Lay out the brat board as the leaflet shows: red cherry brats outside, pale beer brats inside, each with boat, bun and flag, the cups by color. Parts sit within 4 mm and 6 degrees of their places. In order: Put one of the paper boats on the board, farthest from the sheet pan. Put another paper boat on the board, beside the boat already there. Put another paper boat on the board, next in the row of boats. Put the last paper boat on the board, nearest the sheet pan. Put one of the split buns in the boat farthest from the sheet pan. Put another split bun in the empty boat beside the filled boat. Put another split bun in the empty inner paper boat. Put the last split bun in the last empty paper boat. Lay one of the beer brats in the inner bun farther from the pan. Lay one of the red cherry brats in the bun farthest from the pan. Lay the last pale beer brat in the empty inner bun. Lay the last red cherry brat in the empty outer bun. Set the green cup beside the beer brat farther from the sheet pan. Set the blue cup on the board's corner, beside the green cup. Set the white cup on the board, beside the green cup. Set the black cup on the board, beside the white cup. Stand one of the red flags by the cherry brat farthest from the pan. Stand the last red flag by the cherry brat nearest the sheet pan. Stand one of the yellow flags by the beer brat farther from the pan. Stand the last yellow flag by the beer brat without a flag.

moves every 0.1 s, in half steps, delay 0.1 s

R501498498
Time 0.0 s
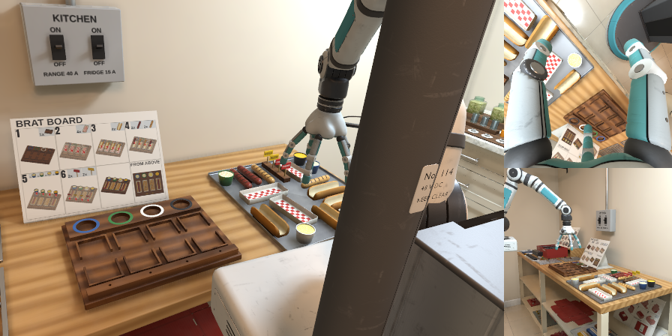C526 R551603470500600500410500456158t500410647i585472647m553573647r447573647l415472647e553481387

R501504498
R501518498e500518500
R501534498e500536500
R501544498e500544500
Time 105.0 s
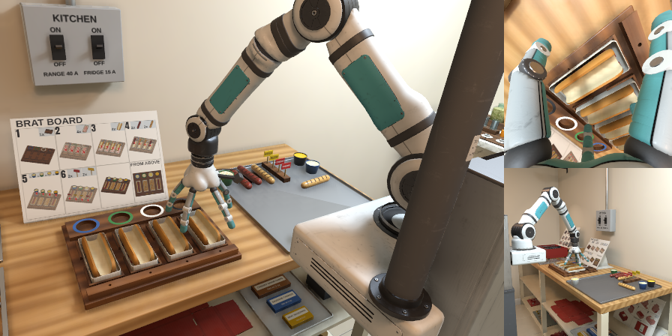C526 R476649477500600500415500447158t500410646i612464630m553572647r447572647l388463630e535511440

R517494531t500511500m495494500r505494499
R527492555t500510500m495493500r505493500
R539490576t500508500m494492500r506492500
R545488591t500506500m494491500r506492500
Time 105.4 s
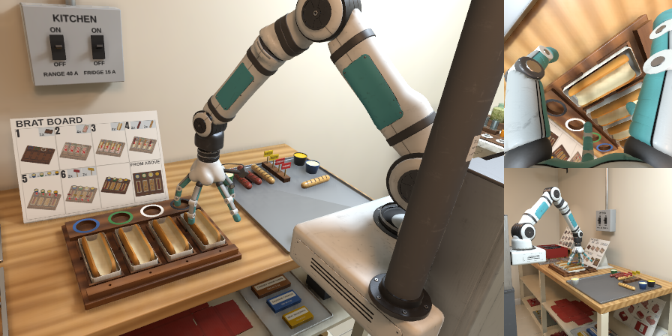C526 R482647489500600500415500447139t500424647i612463629m546563647r454563647l387463629e538511445

R547486597t500505500m494491500r506491500
R549486598t500505500m494491500r506491500
R549486598t500506500m493491500r507491500
R549486598t500506500m493491500r507491500
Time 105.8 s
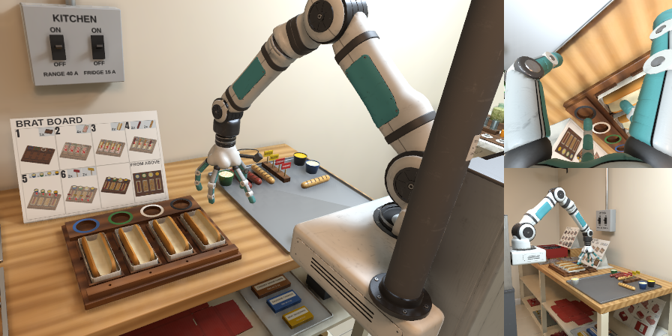C526 R491645508500600500415499447119t500430647i612463629m539554647r461554647l387463629e542513452

R547488597t500507500m493491500r507490500
R547488597t500508500m493491500r507490500
R549488598t500508500m493490500r507490500
R549486598t500508500m493490500r507491500
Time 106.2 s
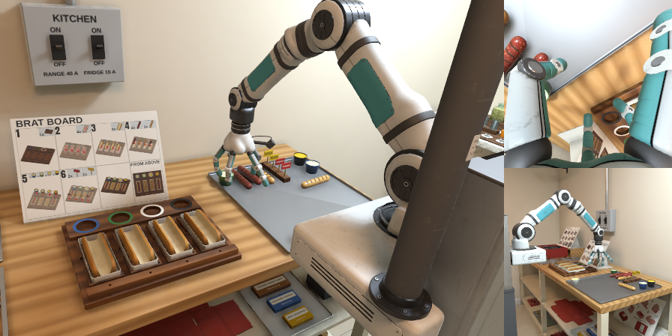C526 R501643530500600500415499447095t500439647i612463629m531543647r469543647l387463629e547518461

R548486599t500508500m493490500r507491500
R548486599t500509500m493490500r507490500
R549488598t500510500m493490500r507490500
R549488597t500511500m494491500r506491500
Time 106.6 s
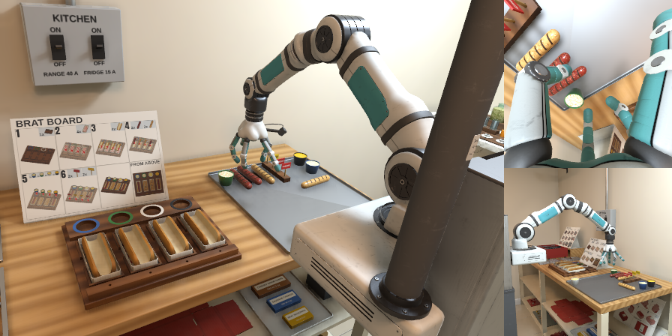C526 R511640552500600500415499447069t500450647i612463629m523531647r477532647l387463629e552526472

R547490597t500511500m497495500r503496500
R544504592t500511500m498497500r503496500
R541522584t500511500
R531548562t500502499m498497499r502497499
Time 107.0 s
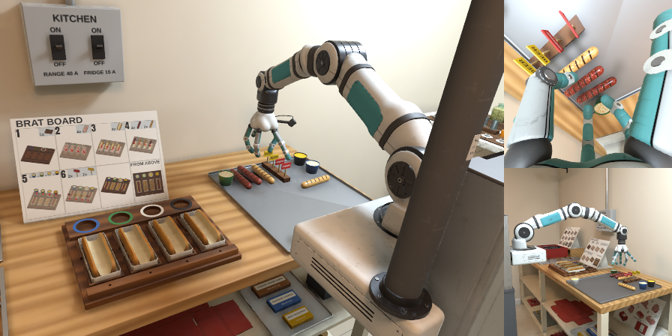C526 R521640573500600500415499447049t500464647i612463629m518525647r482525647l387463629e556541482

R521570538t500502499i497501503m497497499r502497499l503501502
R509566516t500503500i501500500m499500500r500501500l500501500
R503546503t500503499i500500501m499499499r501499499l500501500
R499522498t500503499i496501503m499499499r501499499l503501503
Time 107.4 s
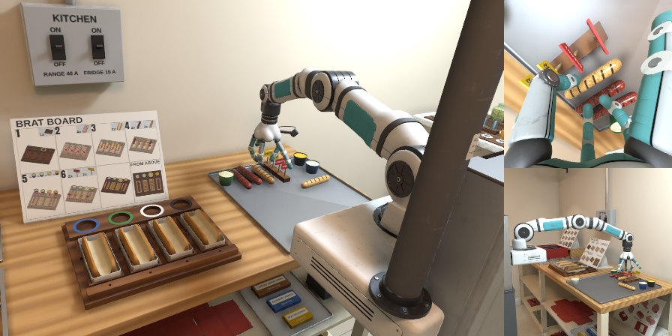C526 R525655580500600500415500447042t500469646i613463629m516523646r484523646l388464630e558561489

R501506498t500501500i500500499m501501500r499501500l499499499
R501500498500500500500t500501501i502499498
Ri502499498
Ri503499497
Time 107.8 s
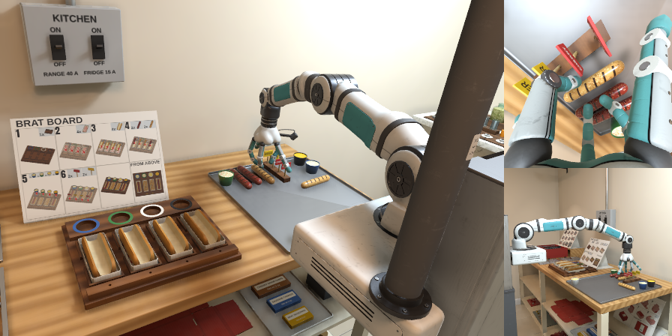C526 R525656580500600500415500447042t500470646i610464632m517523646r483524646l388464630e558562489

Ri503499497
hold
hold
R501498496i504499496
hold
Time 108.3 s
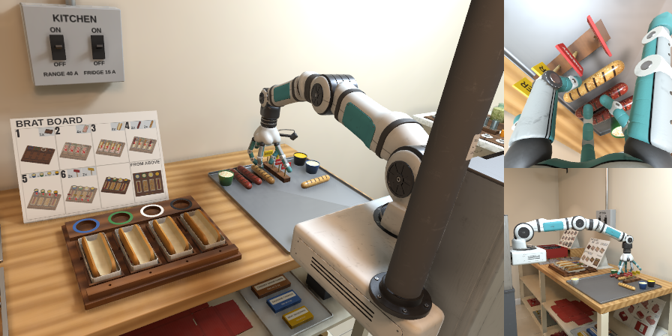C526 R525656580500600500415500447043t500470647i610464631m517524646r483524646l387463629e558561489

hold
hold
R499508498
R499522496
R501530496
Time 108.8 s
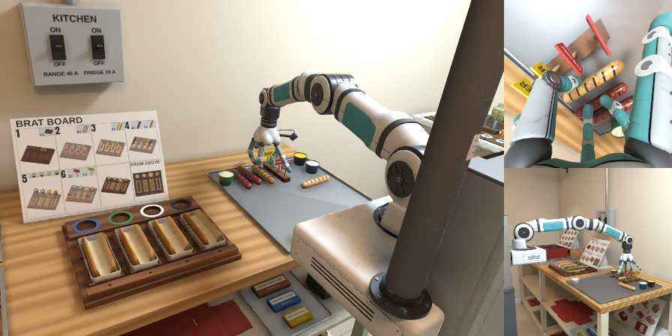C526 R524657580500600500415500447043t500470647i611464631m517524646r483524646l387463629e558562489

R501528498
R501524498
R501518498
R501516498
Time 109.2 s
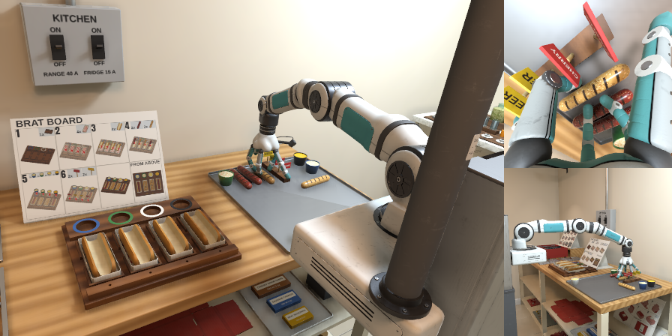C526 R524664580500600500415500447043t500470647i611464631m517524646r483524646l387463629e557567489

R501512498
R501506498
hold
hold
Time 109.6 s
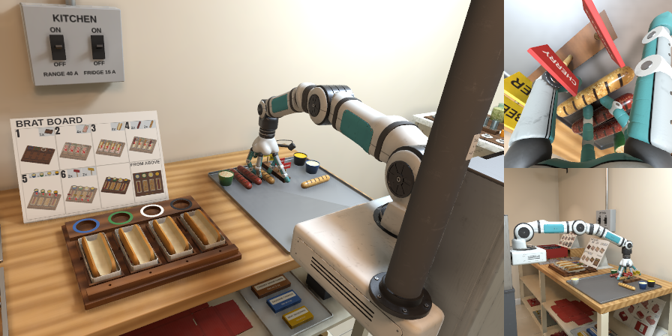C526 R524666580500600500415500447043t500470647i611464631m517523646r483524646l387463629e557569490

Rt500502500i502499498m500500501r500499500
Rt500505500m498497500r502497500
Rt500508500m495494500r504494500
Rt500510500m494491500r506492500
Rt500511500i502500498m493490500r507491500
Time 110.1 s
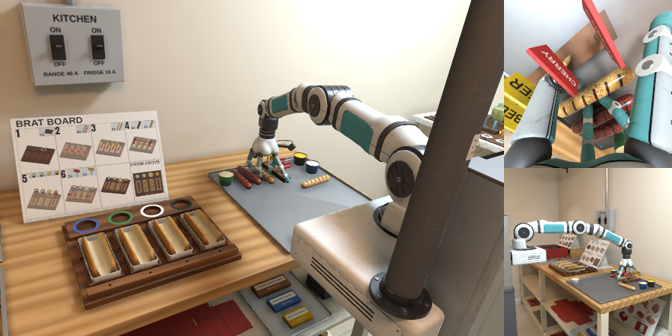C526 R524666580500600500415500447036t500475647i611464631m515521647r484521646l387463629e557569490

Rt500502500m495493500
Rt500503497i501500499m499498497r501498498l501500501
Rt500505496i498501502m499497496r500498497l506502505
Rt500507496i496501503
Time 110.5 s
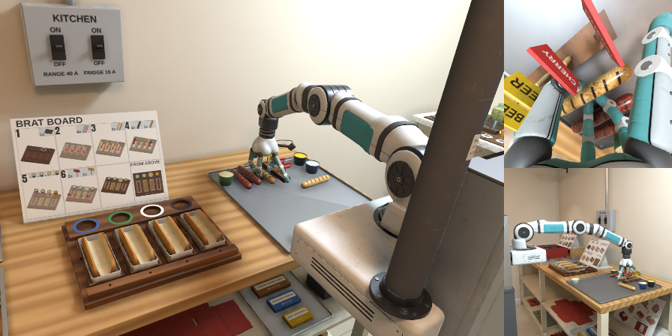C526 R524666580500600500415500447026t500478648i610464632m512517648r489517648l388463629e557569490

Rt500506497i496501504l506502505
Ri496501503r499498499l506502505
Rt500505498i496501503m500496499r499497499l506502505
Ri497501502l506502504
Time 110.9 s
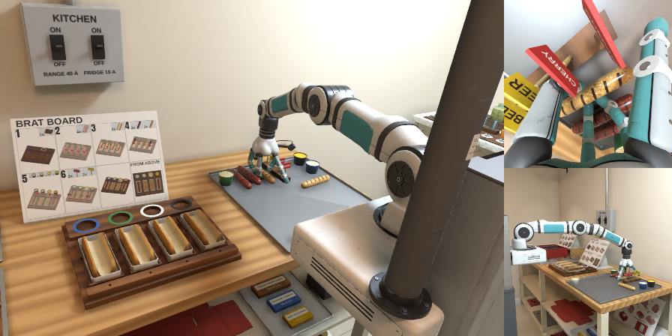C526 R524666580500600500415500447027t500479646i604466637m512518646r488518646l396466636e557569490

R501494498l505502504
R501482498
R501468498l504501502
R498450492l501500500
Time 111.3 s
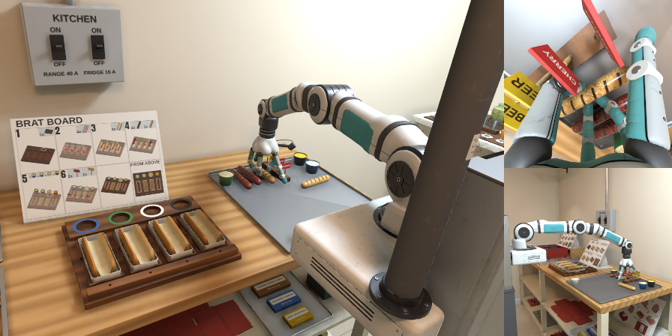C526 R524665580500600500415500447027t500479647i599468641m512518647r487518646l400468640e557568489

R490438480
R474436457m501495498l501501501
R457446433
R445466418
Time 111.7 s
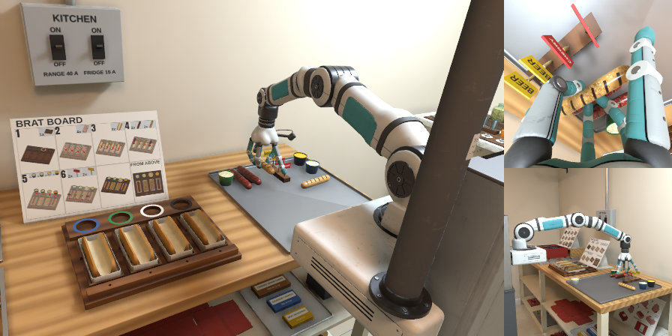C526 R521653576500600500415500447027t500479647i599468641m512518647r487518646l402468641e556553487

R443484412
R443492412
R443494412
R442494410
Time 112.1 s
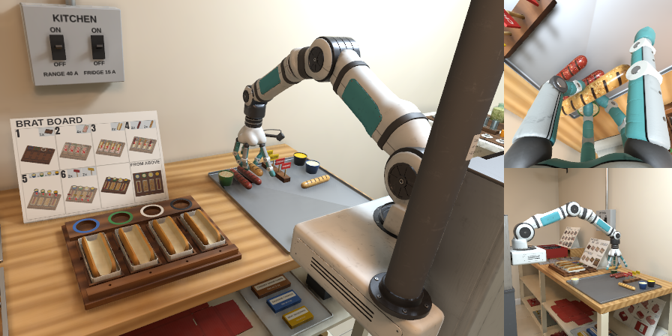C526 R508649557500600500415500447027t500479647i599468641m513517646r487518646l404469642e550537477

R440494410
R441494412
R443494414t500505497m501496499r498497499l500499499
R443494412
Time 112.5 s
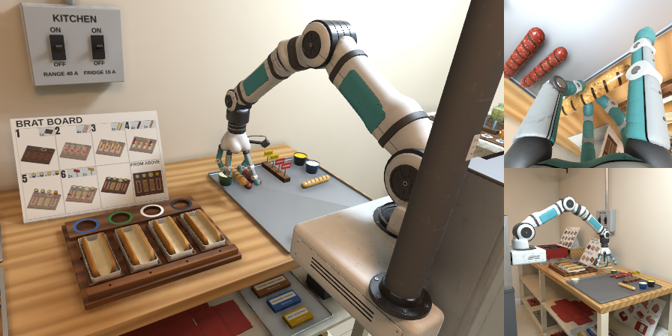C526 R493648535500600500415500447027t500479647i599468641m513517646r487518646l404469642e542527466

R443494412
R443494412
R443496412500500500500
R443494414
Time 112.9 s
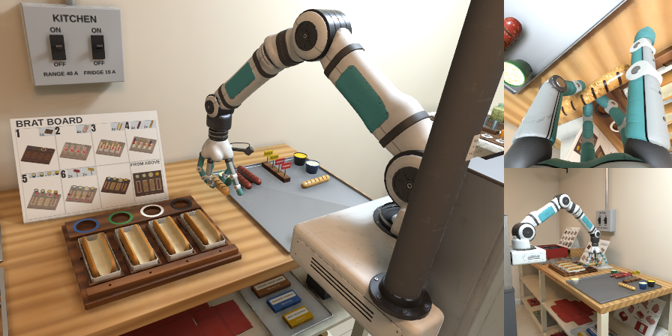C526 R482648518500600500415500447027t500479646i599468641m513517646r487518646l404468641e538523459

R443494414
R443494412
R443494412
R443494412
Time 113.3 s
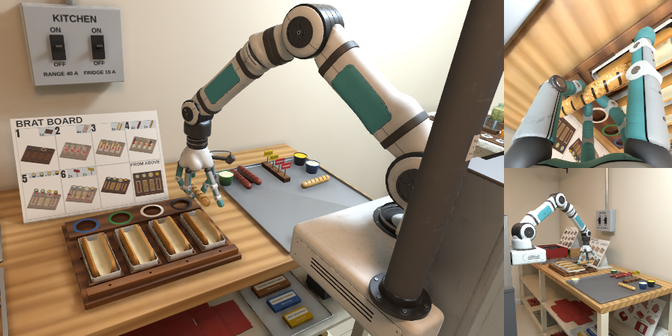C526 R468647499500600501415501447027t500479646i599468641m513517646r487518646l404468641e532521449

R443494412
R443494414
R443496414
R443496412
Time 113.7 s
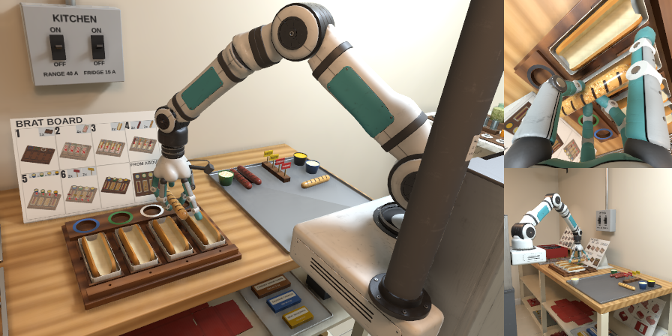C526 R455646480500600501415501447027t500479646i599468641m513517646r487518646l404468641e526521440

R443496414
R447498419
R453504428
R467512449
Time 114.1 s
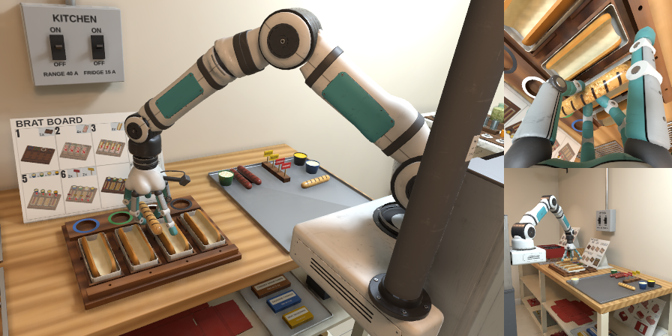C526 R441646459500600501415501447027t500479646i599468641m513517646r487518646l404468641e518524430

R482514472
R495508489
R501500498
hold
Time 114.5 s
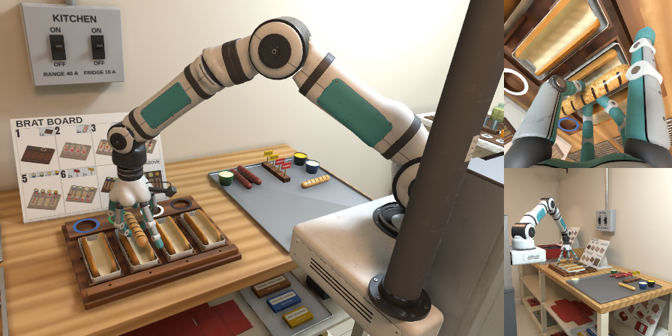C526 R437649453500600500415501447027t500479646i599468641m513517646r487518646l404468641e516527428

hold
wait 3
R504496501m500497499l501501501
hold
hold
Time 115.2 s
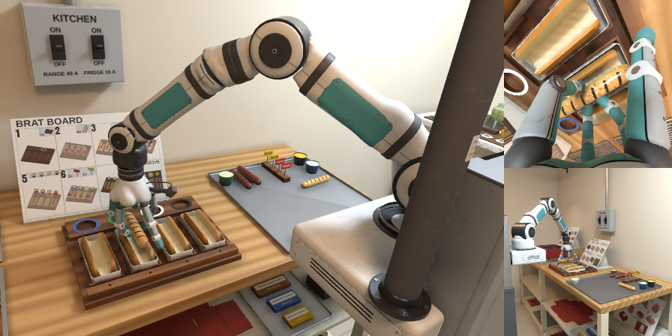C526 R437649453500600500415500447027t500479646i599468641m513517646r487518646l404469642e516526429

hold
R502508499500502500500
R500520500500504500500
R499522498500504500500
R501516498t500504498i503499498m500497499r499498500
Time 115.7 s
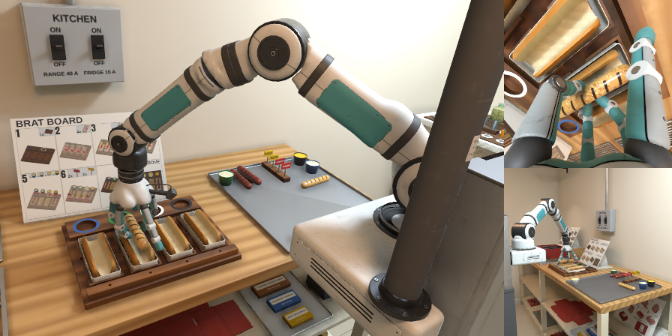C526 R437652453500600500414500448027t500479646i599468641m513517646r487518646l405469642e515528429

R502508499t500501500i501500499m500499500r500499500
Rt500499500i501500500m500501500r500501500
Ri499500500m501501500
R504498499t500499500i499500501r499501500
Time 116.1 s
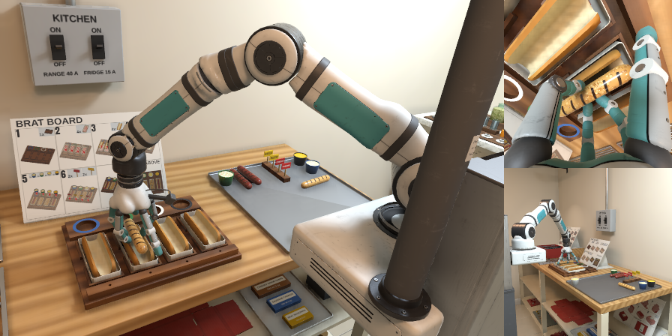C526 R436654453500600500414500449028t500478647i600468640m512518647r487518646l405469642e514530429

Rm501501500
Rt500498500i503499498m502502500r499501500l499500499
hold
Rr500499500
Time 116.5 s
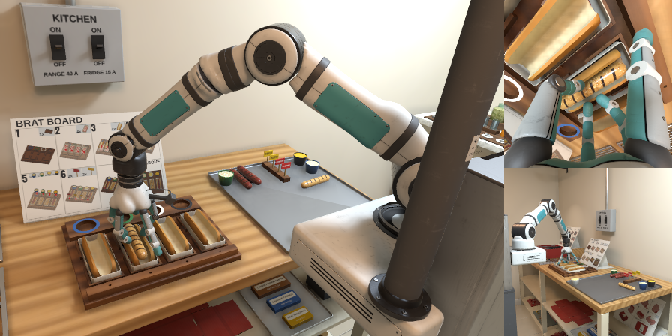C526 R436654453500600500414500449030t500477646i597468642m513519646r486519646l405469642e514530429

Rr500499500
Rt500499500
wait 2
R502482499t500501500
R505468505t500499500m501502501r499501500
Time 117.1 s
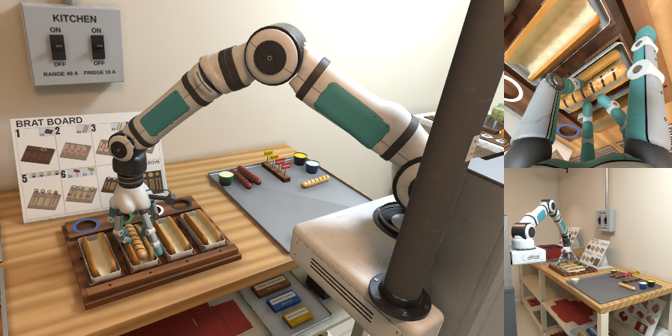C526 R436653453500600500414500449033t500476646i599467640m515520646r486519646l404469641e515529429

R519462524t500497500i506498495m502503500r498503500l493498496
R534464549498500501500t500496500i506498496r498504500l488496492
R547478574498498501500i511497491l487496491
R557492588499498502500i509497493l491497493
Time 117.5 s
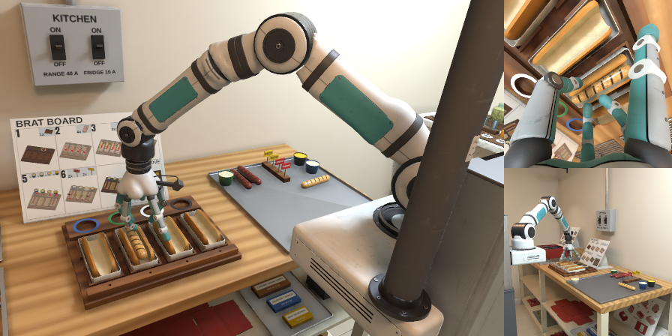C526 R441647461500600500414500449039t500472646i603466638m516522646r484521646l396467636e518525431

R561500593499498502500l494498495
R561500593499498502500i504499496
R561502593499498502500i503499497
R561502593499498502500l498499499
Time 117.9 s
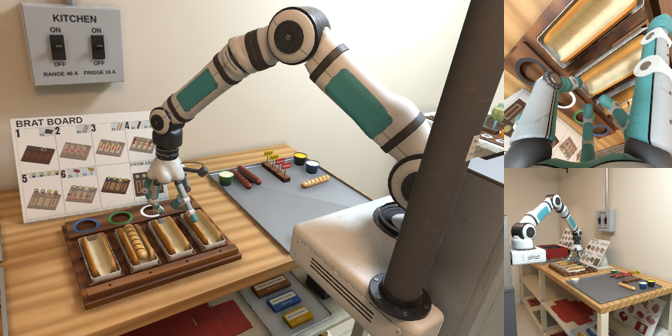C526 R454647482498600498415497447040t500472646i609465633m517523646r484523646l389464630e525522441

R561504593499498502500i503499497
R561504593499498502500i504499496
R561502593499498502500
R561502593499498502500
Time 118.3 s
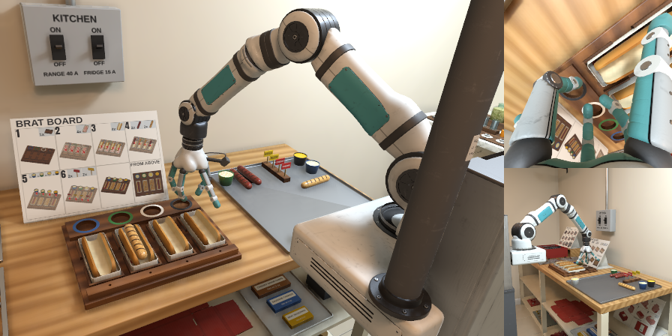C526 R467648502496600496416494446040t500472646i610464632m517523646r483523646l388464630e531523452

R561502593
R560504591499498502500
R560502591499498504500
R561502593
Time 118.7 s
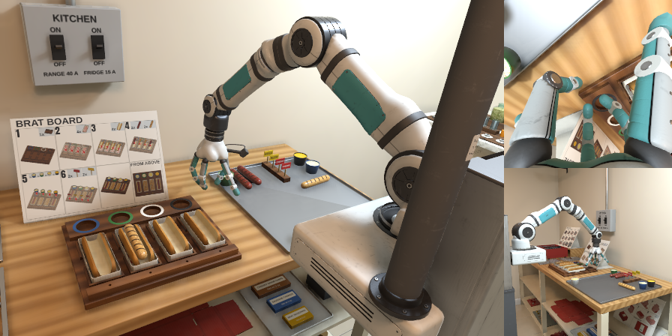C526 R479649523494600494417492445040t500472646i610464632m517523646r483523646l388464630e537527462

R561502593501498502500
R561504593499498502500
R561504593499498502500
R561504593499498504500
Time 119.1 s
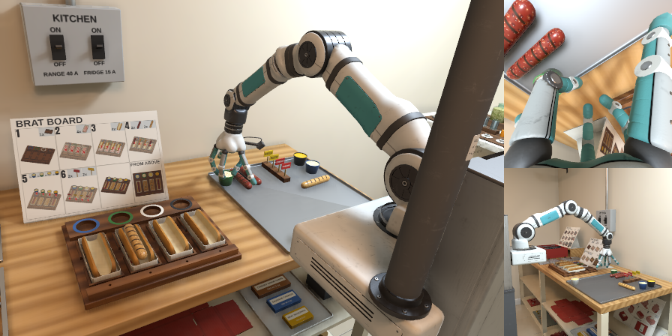C526 R492650544492599493418490444040t500472646i610464632m517523646r483523646l388464630e544535473

R561502593
R560504591499498502500
R554508583
R547512572501500502500
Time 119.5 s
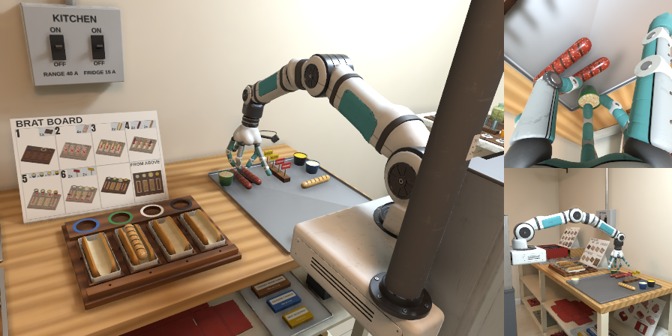C526 R505652565490599491419487443040t500472646i610464632m517523646r483523646l388464630e551549483

R535514553501500502500
R523518533
R512514515
hold
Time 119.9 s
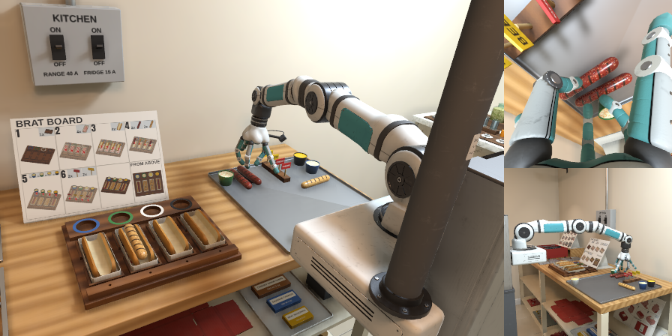C526 R512656575489599491419486443040t500472646i610464632m517523646r483523646l388464630e555567488

hold
hold
hold
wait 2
R499498496
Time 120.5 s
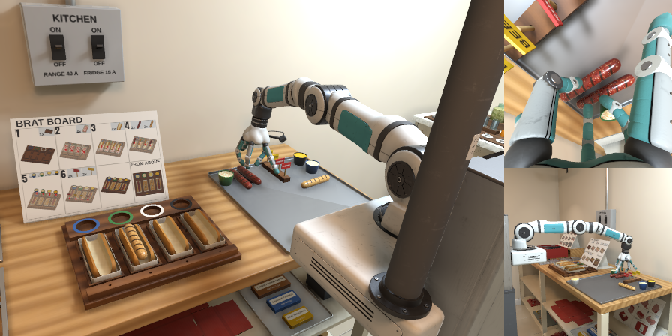C526 R512656575489599491419486443040t500472646i610464632m517523646r483523646l388464630e555568489

hold
hold
hold
R503510497501500502500
